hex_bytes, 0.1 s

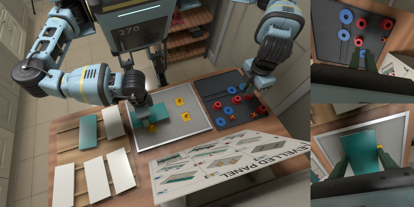R -93 634 314, 2 100 0, -29 1 96, 74. L 318 593 389, 0 100 -1, 29 -1 -96, 13. Base. Camera 701, -6 86 50, 100 7 0

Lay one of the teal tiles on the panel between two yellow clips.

80C80081780080080069F800800800800800800E09800800800
